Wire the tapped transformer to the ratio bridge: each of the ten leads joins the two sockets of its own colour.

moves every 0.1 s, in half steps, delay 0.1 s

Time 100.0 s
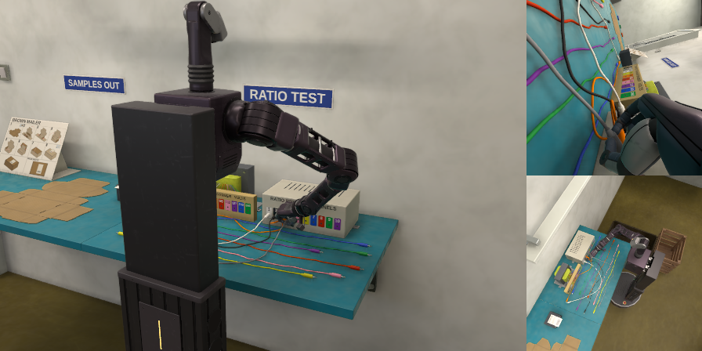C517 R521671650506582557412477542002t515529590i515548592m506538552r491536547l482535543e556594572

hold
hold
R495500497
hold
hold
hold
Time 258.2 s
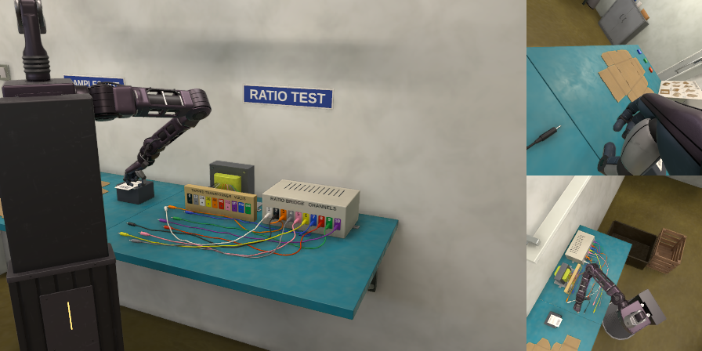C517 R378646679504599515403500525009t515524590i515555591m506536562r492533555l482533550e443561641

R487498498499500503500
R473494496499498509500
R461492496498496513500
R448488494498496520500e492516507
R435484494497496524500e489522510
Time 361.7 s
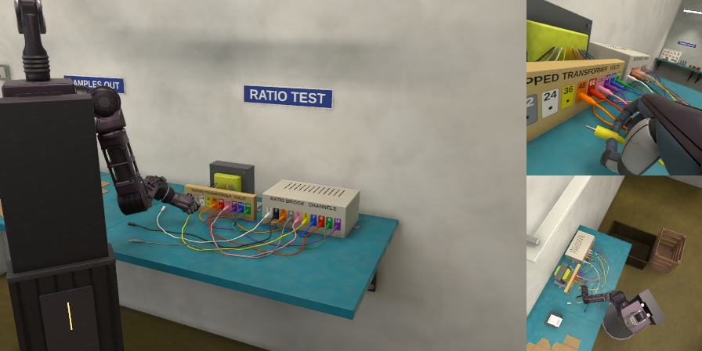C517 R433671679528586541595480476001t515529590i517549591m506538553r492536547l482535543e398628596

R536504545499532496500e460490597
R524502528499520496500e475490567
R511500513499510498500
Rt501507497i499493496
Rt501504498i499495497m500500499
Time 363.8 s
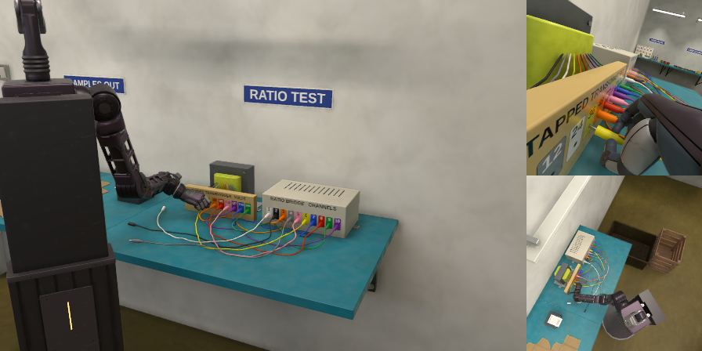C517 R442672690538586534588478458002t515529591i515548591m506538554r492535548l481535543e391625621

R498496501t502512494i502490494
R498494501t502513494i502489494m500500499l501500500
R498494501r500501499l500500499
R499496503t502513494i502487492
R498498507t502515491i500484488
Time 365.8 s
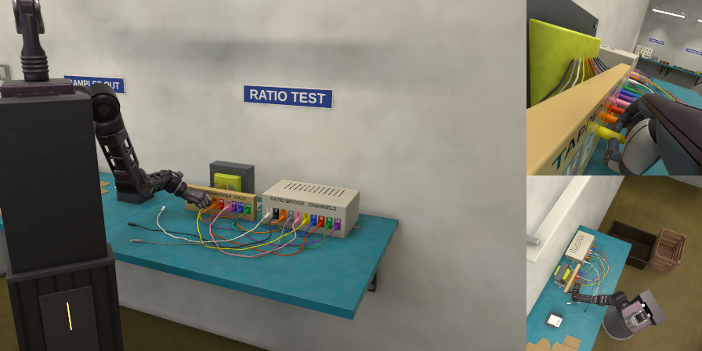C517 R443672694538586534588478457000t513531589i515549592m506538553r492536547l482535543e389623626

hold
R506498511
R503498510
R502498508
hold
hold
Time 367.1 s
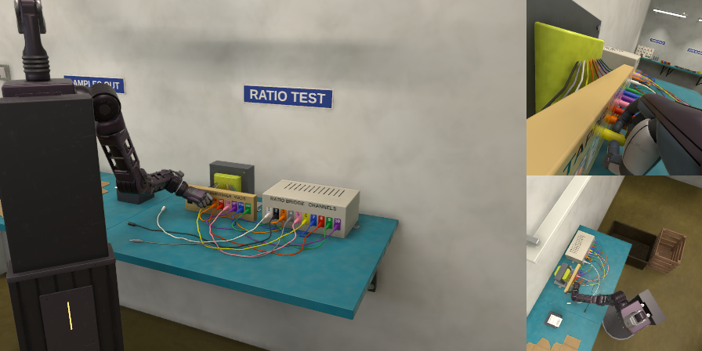C517 R444672695538586534588478458004t512528589i515552592m506538553r492536547l482535543e390623626

Rt502498501m500499506r500498506
R499496496m500500505l500499502
R496484493r500500503l500500501
R491466490m500500502r500500502l500500501
R474448490499496503500i500499500r500500502e466510479
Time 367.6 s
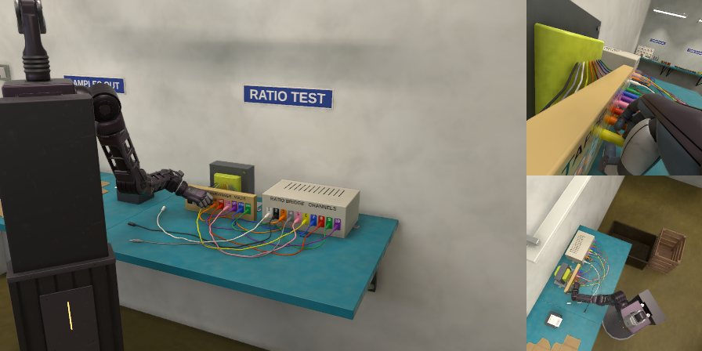C517 R443670695538586534588478458010t514524590i514557592m506537561r492534554l481534547e389623624

R451440493494492508500i500498500l500500501e438508484
R423446502492484513500l501499502e413502497
R399458512489478518500m500500501l501499502e418498499
R385476521494474519500e450502489
R385492521497472518500e482506478
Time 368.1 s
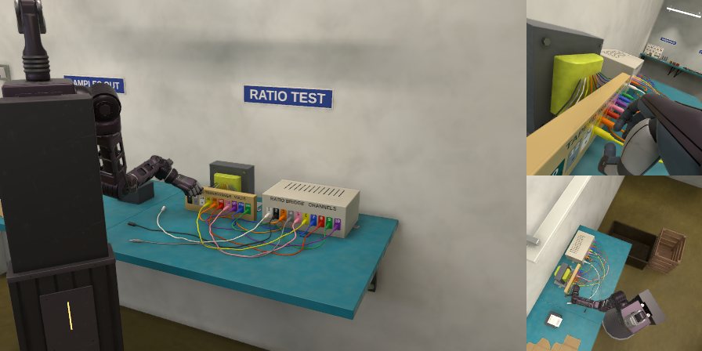C517 R427658695525591533594485469009t514524590i514555592m506536562r492534555l482533549e373624622

R390516519502472514500e501510470
R397534514506472513500e509510470
R411554512508476512500e512510473
R427564509510480511500e510508478
R449560506509486508500e503504484
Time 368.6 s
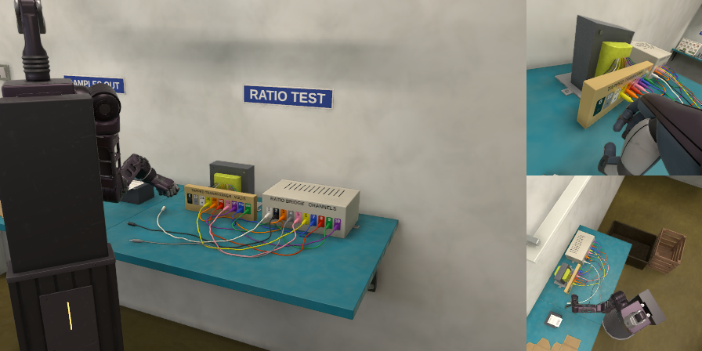C517 R402665699507592539599496490009t514524590i514555592m506536563r492534555l482533550e374627615

R465544503508492506500e499502490
R481524500505496503500
hold
hold
hold
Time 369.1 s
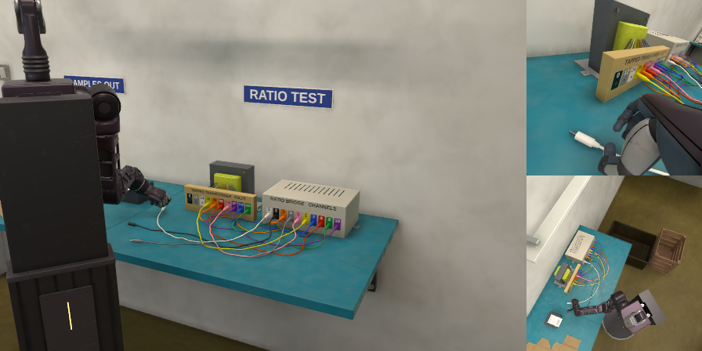C517 R396673700502590544600500496009t514524590i514555592m506536563r492534555l482533550e373627614

hold
hold
hold
R499498498
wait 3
R499506509
R500514519500502500500
R500522532
R501528535500504500500
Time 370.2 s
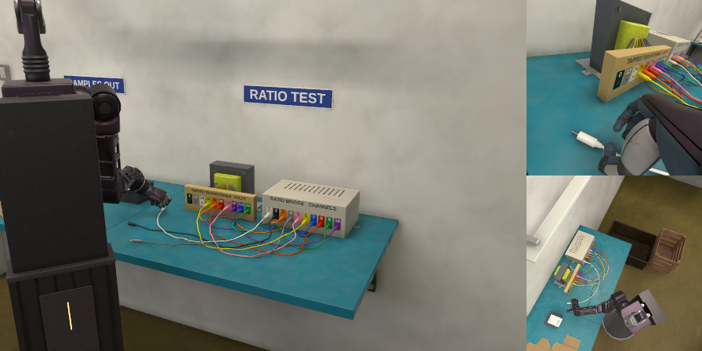C517 R396674703502590544600500495009t514524590i514555592m506536563r492534555l482533550e374626618

R500530527
R500528513
R499526503
R497522499
hold
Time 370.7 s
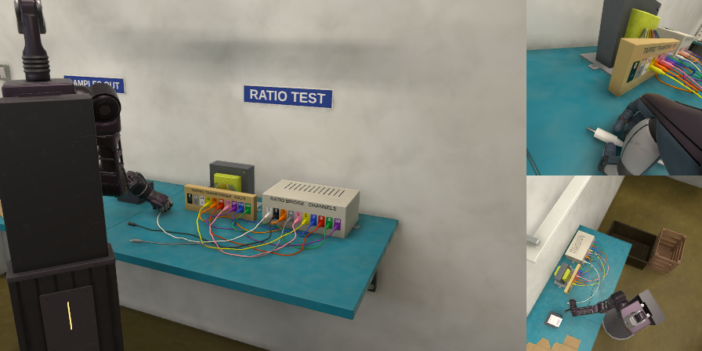C517 R396682707503590544600500494009t514524590i514555592m506536563r492534555l482533550e374623625

hold
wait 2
Rt500504500i500495500
hold
Ri501495500
R499504498t500503500i501495500
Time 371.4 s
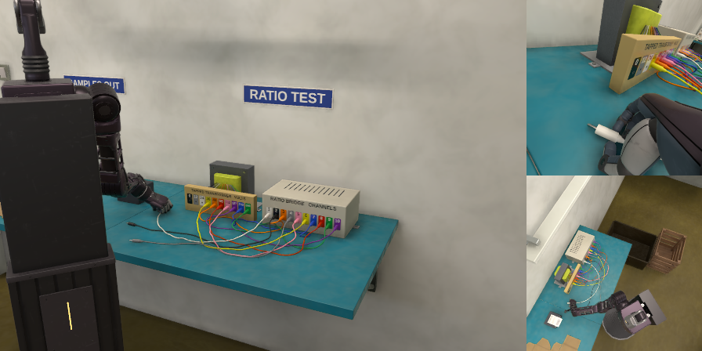C517 R396682707503590544600500494005t515526590i515551592m506536563r492534555l482533550e374623625

Ri501495500
Rt500501500i500499500
Rt500502499i500498498m500500499
Rt500505497i501495496m500500497r500500498l500500498
Rt500508496i501492495
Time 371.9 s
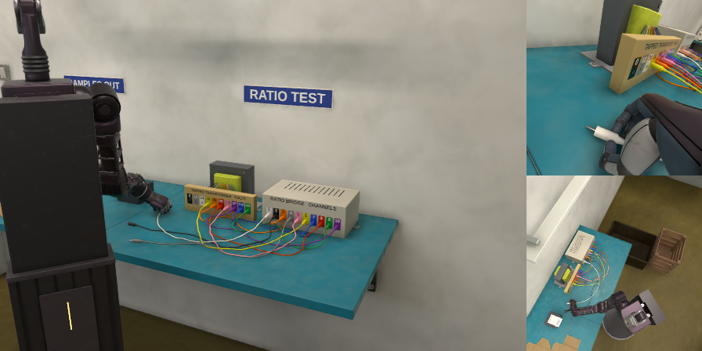C517 R396682707503590544600500494003t515527590i516548591m506536562r492534555l482533550e374623625

R499502498i501493497m500500497r500500497l501500498
R499498498t500509497i501493497m500500497l501501498
Rr500500498
R499494498t501507498i501494498m500500497r500500498l500500498
R501486497501502502500t501504499i501496499r500500498l500500498
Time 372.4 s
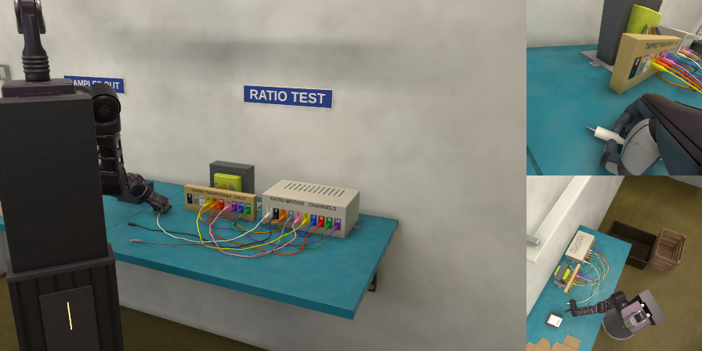C517 R396682707503590544600500494001t514528589i516547591m506536557r492534552l483533546e374623625

R506476494t501503499i501497499m500500497r500500498
R517464486501508504500r500500498
R529458474502512506500m500501499r500501498l500501499
R546460460504516505500i500496498
R560468445503520501500
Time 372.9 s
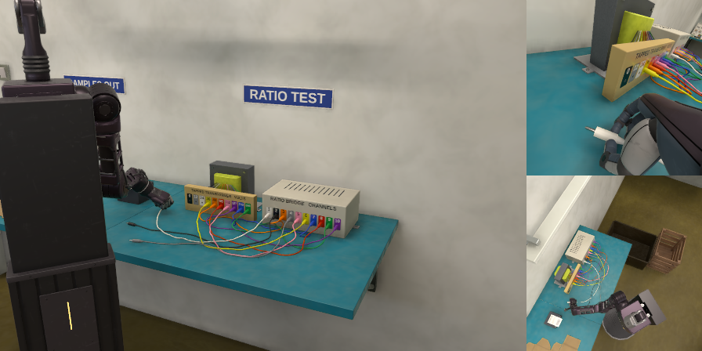C517 R400675704502590544599503488002t515527590i516548592m506537554r492534549l482534544e375626619

R571478435503522495500
R576486431500524487500t500505498m500500499r499501499
R578492437497524478500i501495497l500501499
R576494450493524473500e507502489
R574500474493520471500r500501499e509496516
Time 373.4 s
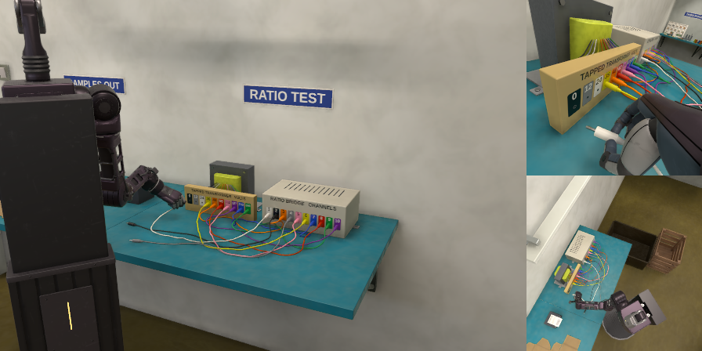C517 R419671690519589543595495470002t515527590i515547591m506537553r491535548l482535543e379628611

R566504495491518473500i501496498e506492538
R554506510493514479500t501503499e507488548
R538504515496512489500e506488544
R520502510r500500501
Rt500504498l500499501
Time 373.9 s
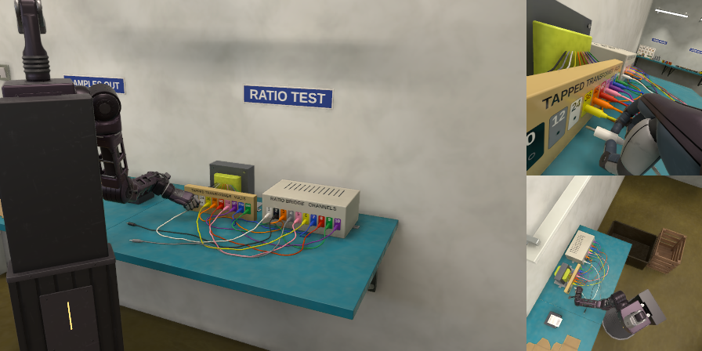C517 R433672689538586535588478459003t515527590i516547591m506537553r491536547l482535543e380626619

hold
hold
hold
hold
R497500499
hold
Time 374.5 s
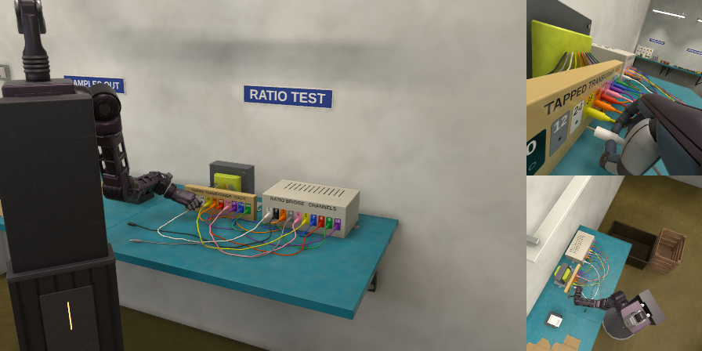C517 R433672689538586534588478458002t515527590i516547591m506537553r492536548l482534544e380626619

hold
R498500501
R502500506500502500500
R506502513502504499500
R508502512
R506500511
R504498507
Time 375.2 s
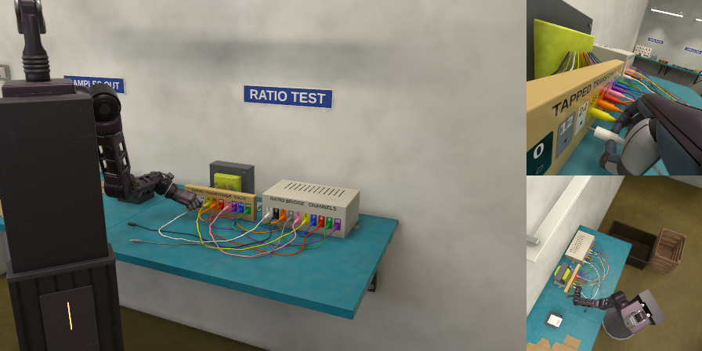C517 R434673691539586534587478457002t515527590i516547591m506537553r492536548l482534544e381625622

R502498508
R502498506
R500498506
hold
hold
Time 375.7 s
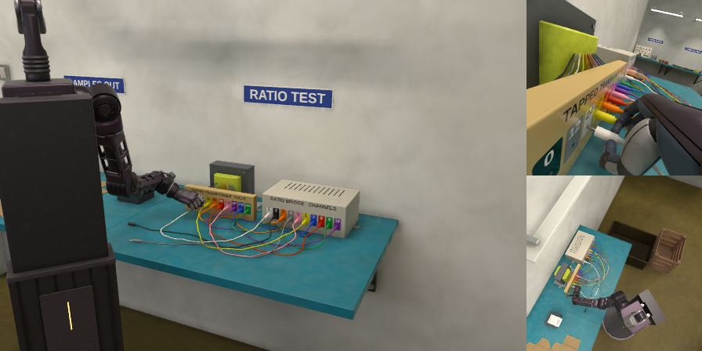C517 R435672693539586534587478457002t515527590i516547591m506537553r492536548l482534544e382624624

R500498500
hold
hold
hold
R498498501t500505498m500500501
R499496503t501509496i501492496r500499500
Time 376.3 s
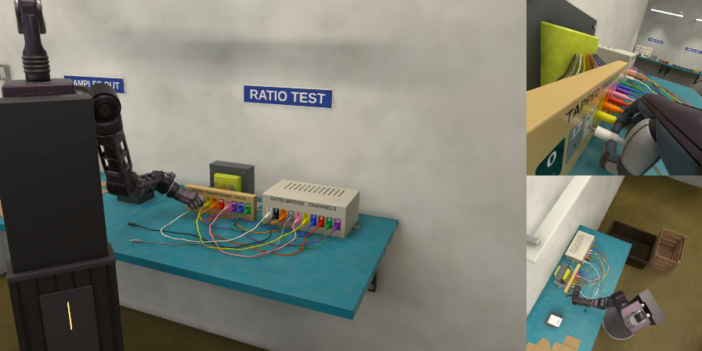C517 R435672694539586534587478457002t515527590i516547591m506537553r492536548l482534544e382624625

Rt502512494i502489494
R501498504m500500499r500500499
R502500506t502514493i503487493l500501499
R502498508t502516491i503485491
R503498510t502519489i504483488
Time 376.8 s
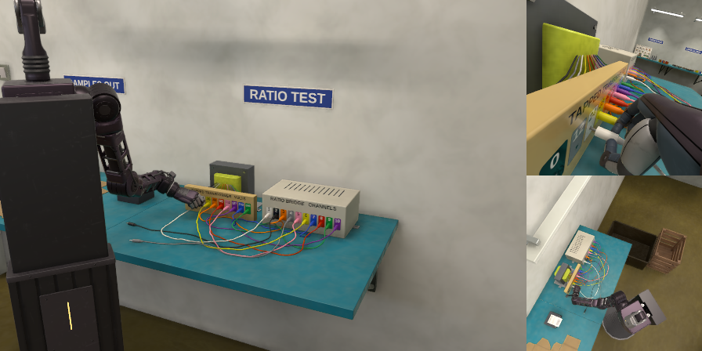C517 R436672694539586534587478457001t515528590i516547591m506537553r492536548l481535543e382623626

R502498512t503521487i505481486
R502498512t504523485i505479484m500501500
R504498513t504525483i506478481
R507498515
R507500517
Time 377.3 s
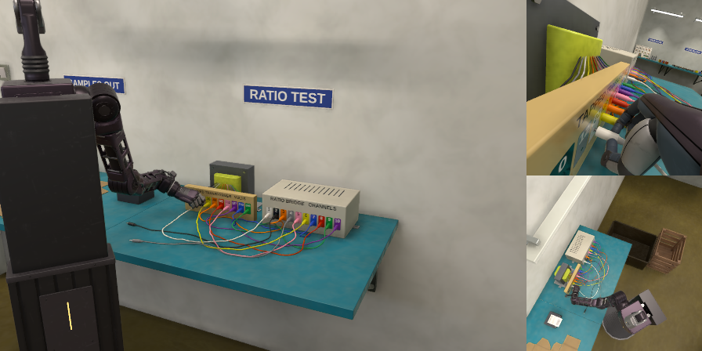C517 R436672696539586534587478456001t514529590i515547592m506538553r492536547l481535543e383622628

R507500517
R506500517
R504500518
R502500520
R502498520500498500500
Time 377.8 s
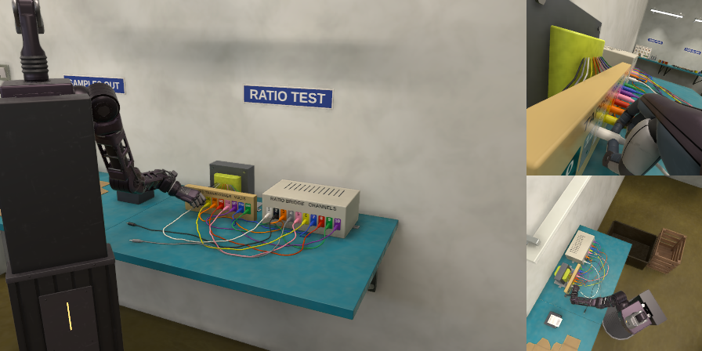C517 R437672697539586534587478456000t513530590i515547592m506538553r492536547l481535543e384621630

R504498518
R505498515
R507500515
R504500511
R502500508
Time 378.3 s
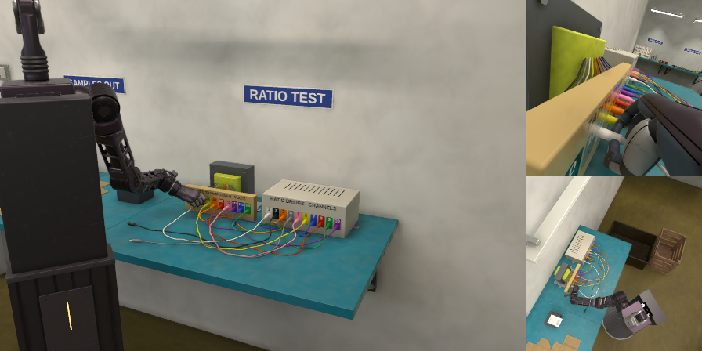C517 R437672697539586534587478456000t512530589i515547592m506538553r492536547l481535543e384621630

hold
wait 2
Rt503513493i503486492
Rt499500500i500499500
Rt500498500i500502500
R501500508t501496500i500504500
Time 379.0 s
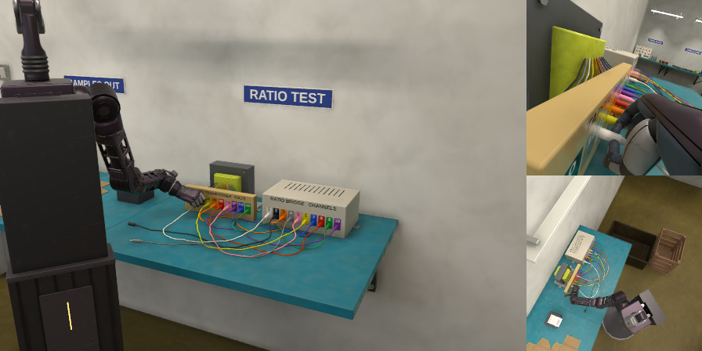C517 R437672697539586534587478457002t510528589i515548592m506538553r492536547l481535543e384621630

Rt502494501i499507499m500499502r500500501l500500501
Rt502494501i499507500m500499505r500499504l501498504
Rt502499501i499507500m500498506r500499503l500499503
Rm500499506r500497504l501499504
R498492494t501502500r500498503l501499503
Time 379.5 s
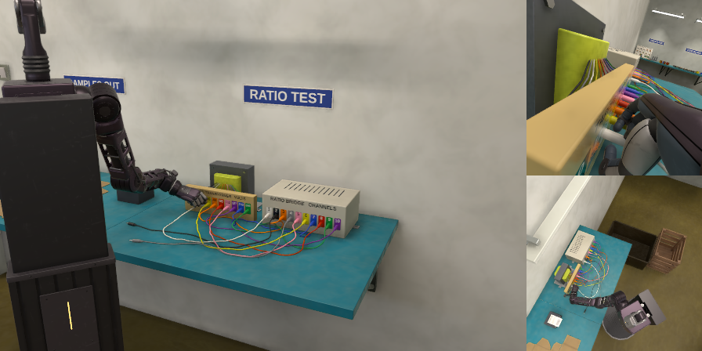C517 R437672699539586534587477457011t513522590i515555591m506537558r492535550l482534546e384621630

R497476490m500501503l501499503
R489458480500496500500i500499500r500500502
R481446466499486503500i500498500
R474450454496476506500i500497500l500500501e469528424
R472462446494468506500r500501501
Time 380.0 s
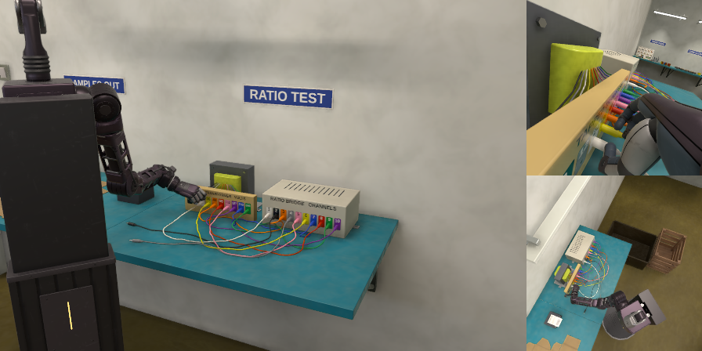C517 R435664694536586536590478462010t514524590i514556591m506537562r492533554l482533549e380626619

R471474444492462507500e495522407
R471480444491460505500e519518401
R469484445493458504500e533512401
R469488445494458506500e544506402
R468492447496458506500e543498404
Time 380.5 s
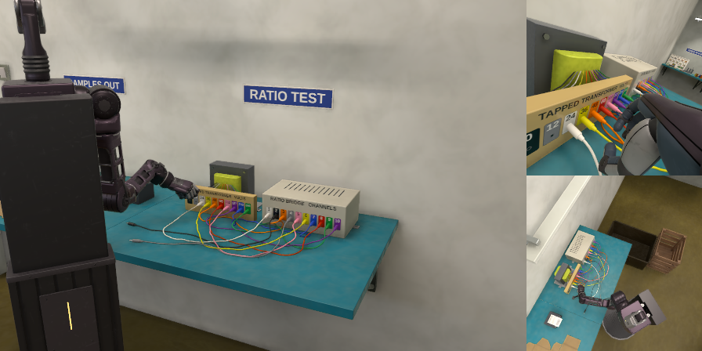C517 R427658681519590539598482494009t514524590i515555591m506537562r492534555l482533550e383630596

R468496447496458506500e539492405
R468498447497458505500e536486409
R470500447497458505500e546478409
R470500447497458505500e572468411
R471500449497460505500e596454419
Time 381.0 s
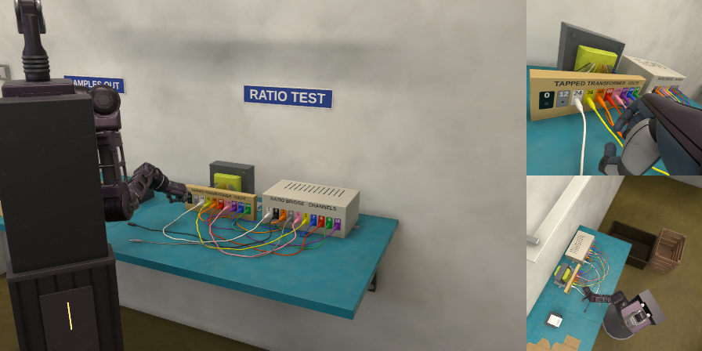C517 R420658668501592539595486529009t514524590i515555591m506537562r492534555l482533550e395625574

R471500449497460505500e607444427
R471500449497458505500e597438435
R468500447496456506500e578438441
R469500449495458504500e563438448
R469500449497458503500e557438456
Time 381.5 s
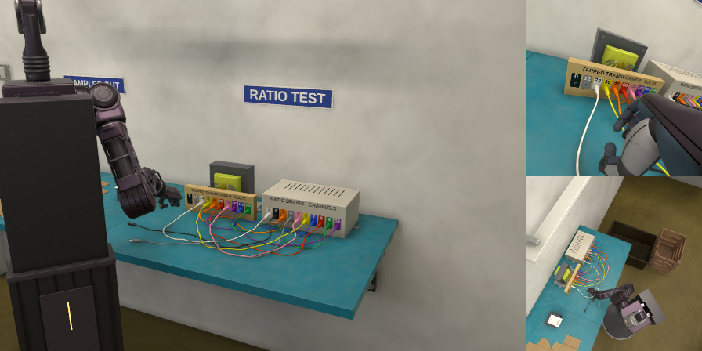C517 R412658655485593534579491560009t514524590i515555591m506537562r492534555l482533550e415612558

R467502450497458503500
R469506451495458504500
R469512451496458506500
R469520451497458505500
R469530451498458507500
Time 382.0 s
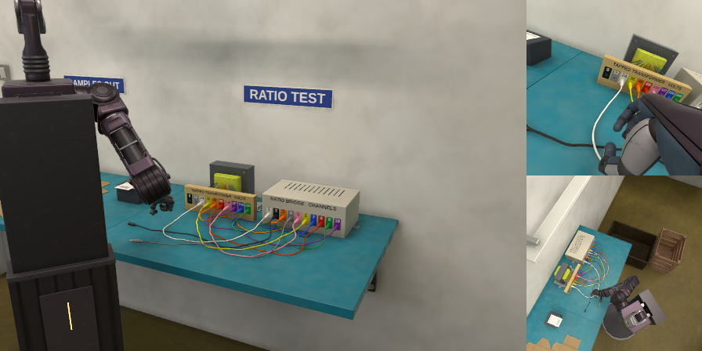C517 R405659642472593524554495584009t514524590i515555591m506537562r492534555l482533550e427598551

R469540451499460509500
R470550453497460509500
R472552459497464509500
R479544469499472509500
R487530479500482506500
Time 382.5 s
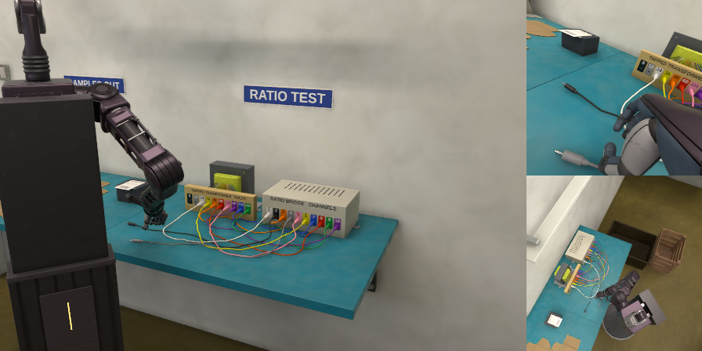C517 R398670631460591511525499597009t514524590i515555591m506537562r492534555l482533550e434592554

R492514490
R495504497
hold
hold
hold
hold
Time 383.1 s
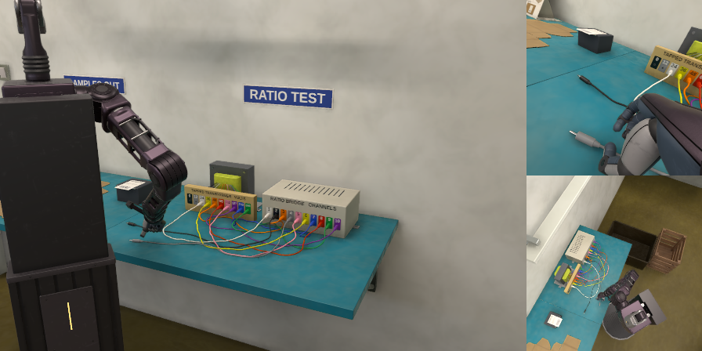C517 R397673629457590509520500598009t514524590i515555591m506537562r492534555l482533550e434592555

R499500503
R497500503
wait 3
R489506504
R478514505
R466524507
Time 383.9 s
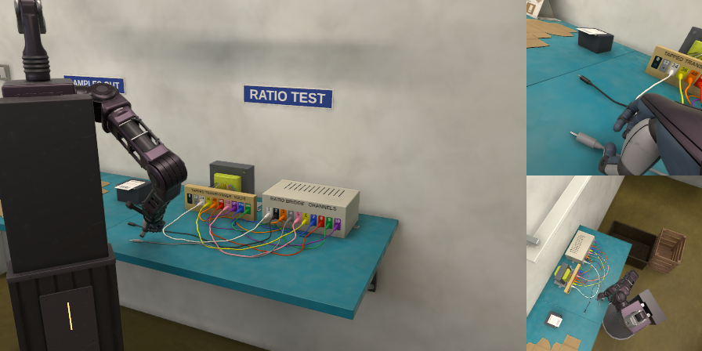C517 R395674629457590509520500598009t514524590i515555591m506537562r492534555l482533550e433594555

R463530508
R471532507
R484530503
R494526500
R498522501
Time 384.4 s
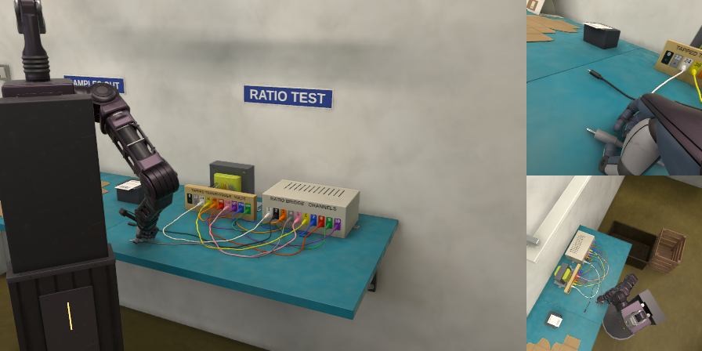C517 R390681630457590509520500598009t514524590i515555591m506537562r492534555l482533550e428601556

R498514501
hold
Rt500500501
Ri500500501
hold
Rt500504501i500496501
hold
Ri501495500
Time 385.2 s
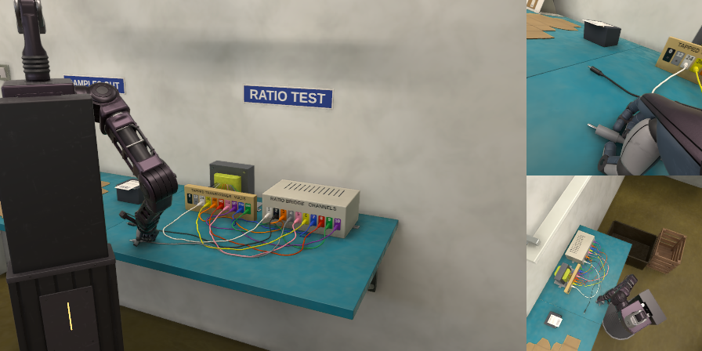C517 R390682630457590509520499598008t515525590i515554592m506537562r492534555l482533550e427602557

Ri501495500
Ri500495500
Rt499498500i500495500
Rt499500499i500498499
Rt500505498i501496497m500500498r500500498l500500498
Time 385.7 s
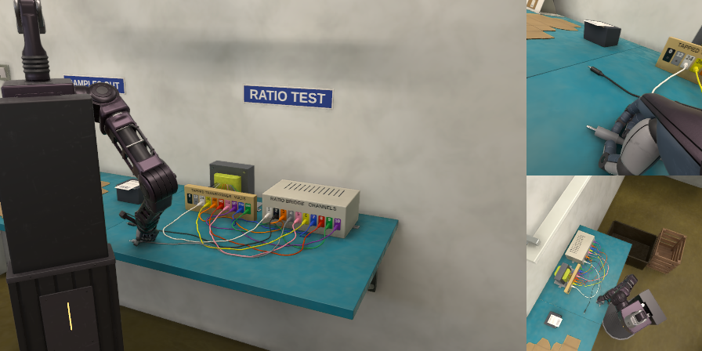C517 R390682630457590509520499598004t515525590i515548592m506537562r492534555l482533550e427602557

Rt500509496i501494496m500500497
R498504501r500500497l501500498
Rt500509497i501493497m500500497l501501498
R499500503t500508498r500500498
R499498503m500500497r500500498l500500498
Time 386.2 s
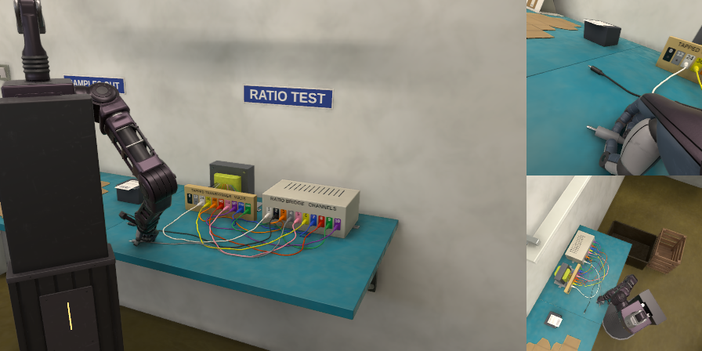C517 R390682630457590509520500598002t515527589i516547590m506537558r492534552l483533547e427602557

R499498503t500509497i501492496r500500498l500500498
R499490503498502501500
R498476501496506501500t500505498i501494498m500500498r500500498l500500498
R501464502494516502500t501503499i501497499m500500498
R504458505490526503500m500500498r500501499l500501499e498486482
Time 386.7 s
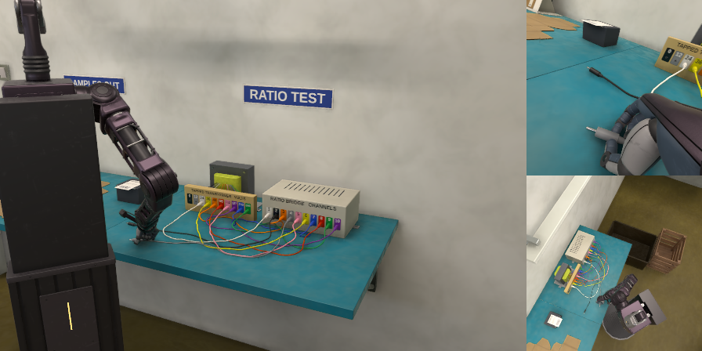C517 R390680630457590509521501598002t514528589i515547591m506537556r492534550l482534545e428601556

R509462516489534504500i501496498e494494487
R517474528487538504500
R522486541487540506500
R526492548490540508500r499501499
R527494552492540507500
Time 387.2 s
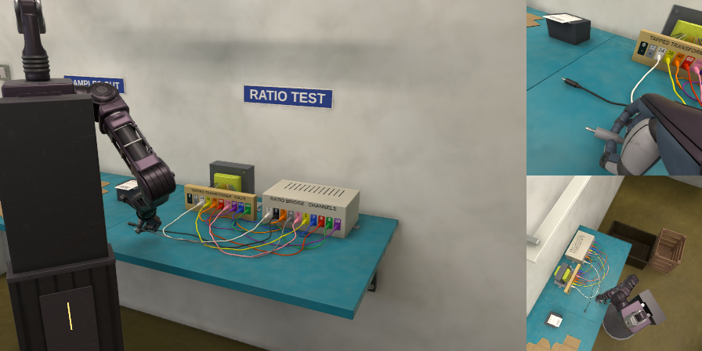C517 R394673636456589513549512586002t515527590i516548592m506537554r492535549l482534544e425602555

R529496551495540504500
R527496552497540503500
R527496552497540503500
R527496552499542503500e468540531
R527496552500542500500e476536537
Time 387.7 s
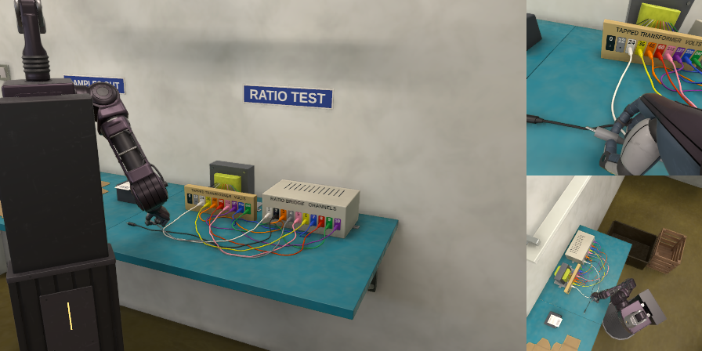C517 R401672649458588524574518565002t515527590i516548592m506537554r491535548l482535544e418612561

R527496552503540497500e481534544
R528496554503540495500e482532548
R527496552504540492500e476532550
R525496551505540490500e470534552
R522498550505540488500e472532555
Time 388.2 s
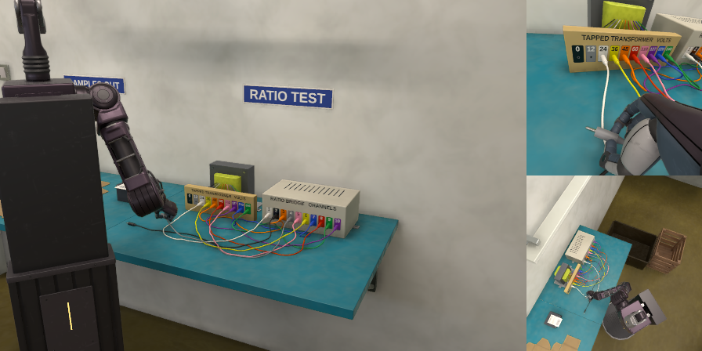C517 R409671662471588538592514536002t515527590i516548592m506537554r491535548l482535544e412619572

R522498550504540486500e472530562
R523498551503538484500e464528564
R524500549503538482500e455526567
R522500550503538482500e443526569
R522500548502536480500t501505499i501494497e440522574
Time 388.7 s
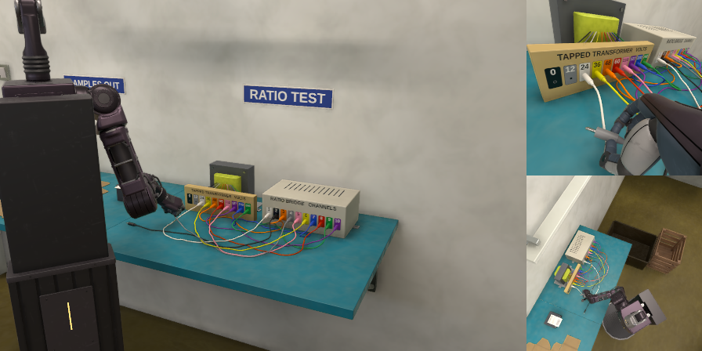C517 R416671674496589546600502505002t515527590i516548592m506537554r491535548l482535544e403626588

R519502546500536479500t501506498i501493496m500501499r500501499l500500499e439518579
R519502546499536477500t501507498e439510585
R520504548496536476500t501508496i501492495e437504592
R520504548495534478500t501509496e443494596
R519504544494532483500e453486595
